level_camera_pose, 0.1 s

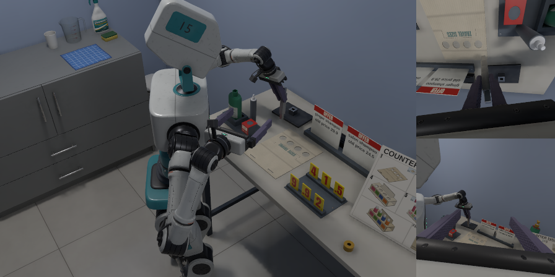R 97 844 1140, 55 7 84, 84 -4 -54, 128. L 290 1134 1676, 39 92 10, -62 18 76, 19. Base. Camera 1323, -3 63 78, 100 4 0
R524711535555507584584496446128 L572784669539592510438518576019 B500500500

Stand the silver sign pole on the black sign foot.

L580783681543587525437508578000
